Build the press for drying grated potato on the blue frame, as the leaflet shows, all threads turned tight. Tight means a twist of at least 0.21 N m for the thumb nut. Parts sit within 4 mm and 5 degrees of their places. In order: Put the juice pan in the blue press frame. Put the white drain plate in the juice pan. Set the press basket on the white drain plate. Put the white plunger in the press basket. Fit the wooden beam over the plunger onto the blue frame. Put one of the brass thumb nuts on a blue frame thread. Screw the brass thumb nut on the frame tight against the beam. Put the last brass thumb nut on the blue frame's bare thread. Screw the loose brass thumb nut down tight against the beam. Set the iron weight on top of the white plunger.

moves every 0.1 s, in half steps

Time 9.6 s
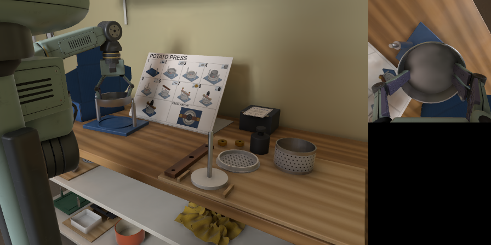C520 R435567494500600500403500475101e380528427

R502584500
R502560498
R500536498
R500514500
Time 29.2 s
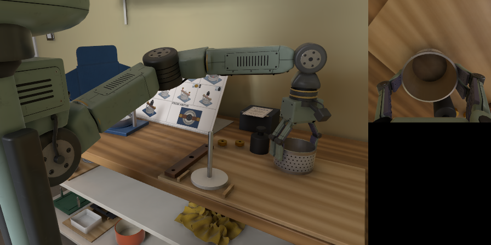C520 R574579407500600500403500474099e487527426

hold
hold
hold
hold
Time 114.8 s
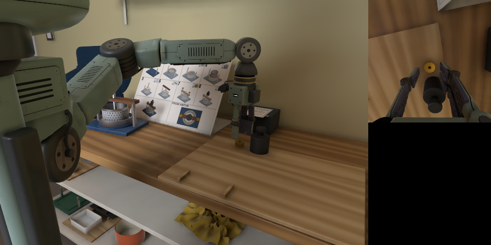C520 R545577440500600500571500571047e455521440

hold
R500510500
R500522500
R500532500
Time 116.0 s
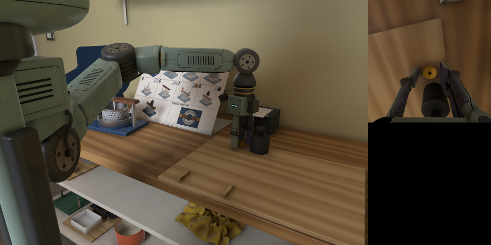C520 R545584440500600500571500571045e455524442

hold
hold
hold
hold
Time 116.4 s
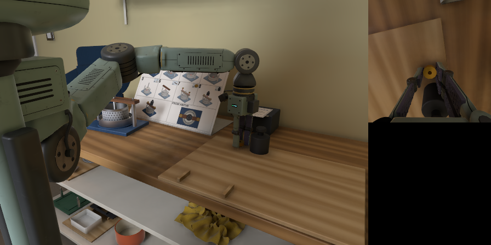C520 R545584440500600500571500571028e455524442

hold
hold
hold
hold
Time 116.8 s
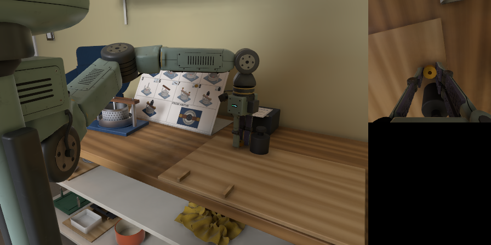C520 R545584440500600500571500571027e455524442

R500482500
R500462500
R500436500
R494422504500498500500
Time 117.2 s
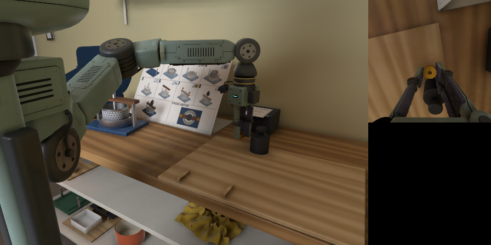C520 R545575440500600500571500571027e455521440

R469424516500490500500e474482497
R437440529500482500500e446498511
R414454542500476500500e423498512
R404462547500474500500
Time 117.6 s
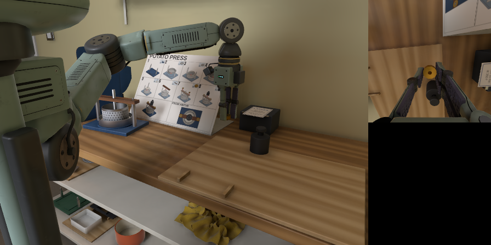C520 R531563446501600500561499580027e445519441

R398466547500472502500
R400470545498472502500
R398472547498472502500
R398474549500472500500
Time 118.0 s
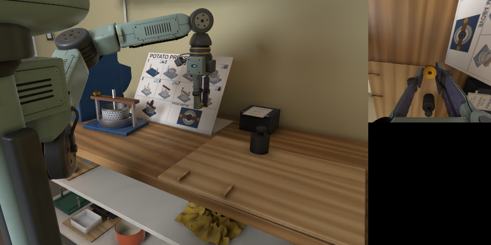C520 R510557456500600500543500590027e426515440

R396476549500472502500e417496484
R398478549500472502500
R400480549500472502500
R398478549500472500500
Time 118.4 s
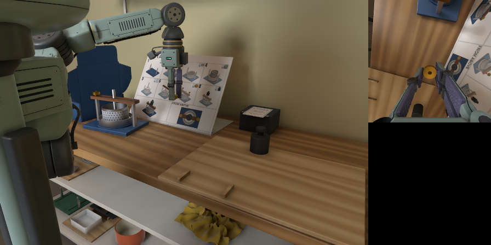C520 R489552467500600500524500597027e409514436

R396478547500472500500
R396482547500472502500
R396486549500472502500
R398490549500472502500e453506476
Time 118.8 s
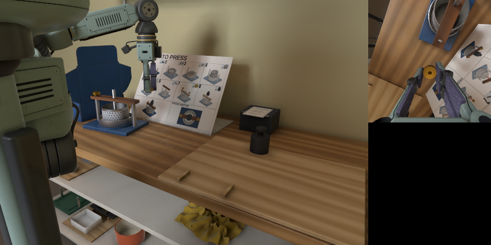C520 R467548477500600500504500600027e396513430

R410498543500474500500
R422506538500478500500
R453516522500488502500
R479520511500494502500
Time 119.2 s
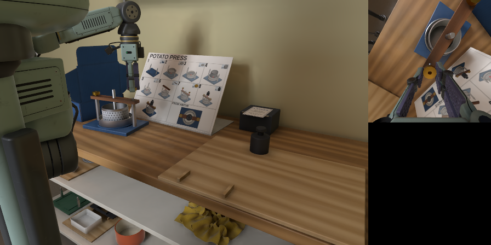C520 R454550483500600500491500600027e389515427

R496514502
hold
hold
R502500500
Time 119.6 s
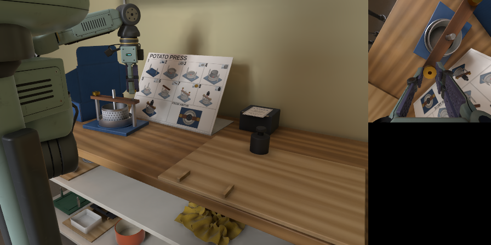C520 R454551483500600500491500600027e388515427

hold
hold
R500508500
R500516500
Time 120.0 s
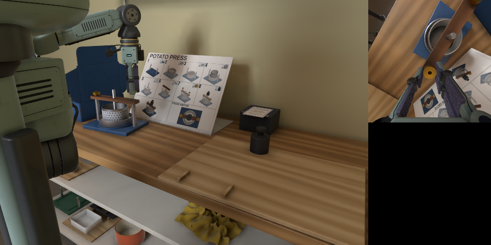C520 R454552483500600500491500600027e388516427

R498520500
R500518500
R500516500
R500512500
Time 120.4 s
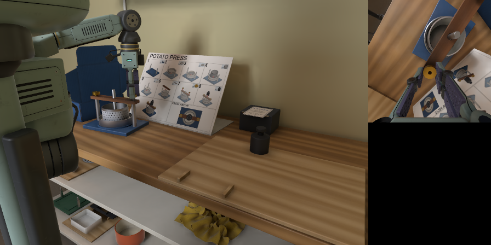C520 R454556483500600499491500600027e387517427

R500506500
hold
hold
R500504500502546500500
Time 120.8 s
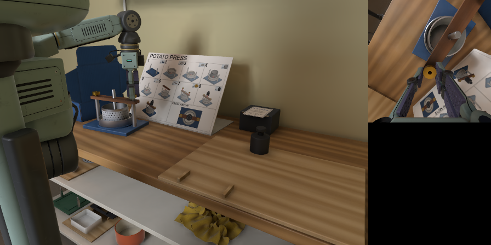C520 R454556483500600500493500600027e387517427

R500504502502594498500
R500504502500618498500
R500504502500618500500
R500504502500616500500
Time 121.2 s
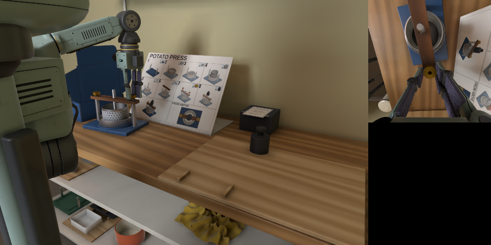C520 R454556483500600500568500574027e387523429

R500504502500620500500e500510506
R500502502500618500500
R502502502500618500500e500496498
R502502502500620500500
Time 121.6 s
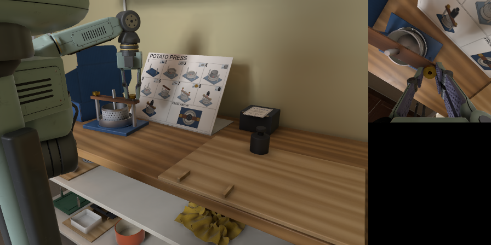C520 R453556483500600500600500499027e387524430

R502502502500616500500e500496498
R502502502500620500500e500496498
R502502502500618500500
R502502502500620500500e500498500
